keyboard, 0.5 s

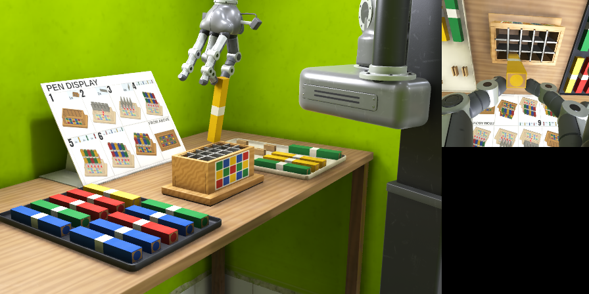R -3 142 1344, -8 100 2, -58 -3 -81, 24, tips 0 -24 176, 30 105 171, 0 23 178, -30 110 169. Base. Camera 433, 0 24 97, 100 0 0

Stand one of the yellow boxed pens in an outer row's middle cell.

> a19 f1 s26 x15
